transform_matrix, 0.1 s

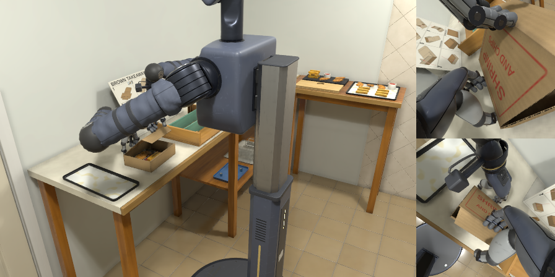R 388 -6 1029, -49 -4 -87, 87 7 -50, 54, tips 14 13 124, 21 81 125, 4 82 126, -12 82 121, -28 84 109. L 524 29 905, 1 0 -100, -11 99 0, 60, tips 15 -9 124, 21 -84 125, 4 -84 125, -12 -85 122, -28 -87 109. Base. Camera -468 1006 1591, 47 -77 -43, -86 -51 -2
right matrix: -0.078 0.866 -0.494 0.388 0.997 0.067 -0.040 -0.006 -0.002 -0.495 -0.869 1.029; gripper: 0.054; thumb: 0.014 0.013 0.124; index: 0.021 0.081 0.125; middle: 0.004 0.082 0.126; ring: -0.012 0.082 0.121; little: -0.028 0.084 0.109
left matrix: -0.993 -0.114 0.007 0.524 -0.114 0.994 0.001 0.029 -0.007 0.000 -1.000 0.905; gripper: 0.060; thumb: 0.015 -0.009 0.124; index: 0.021 -0.084 0.125; middle: 0.004 -0.084 0.125; ring: -0.012 -0.085 0.122; little: -0.028 -0.087 0.109
base: 0.000 0.000 0.000

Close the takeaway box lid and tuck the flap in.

right matrix: -0.078 0.868 -0.490 0.390 0.997 0.066 -0.041 -0.006 -0.003 -0.492 -0.871 1.027; gripper: 0.055; thumb: 0.015 0.013 0.124; index: 0.021 0.084 0.125; middle: 0.005 0.082 0.125; ring: -0.012 0.081 0.121
left matrix: -0.994 -0.113 0.007 0.525 -0.113 0.994 0.001 0.028 -0.007 0.001 -1.000 0.905
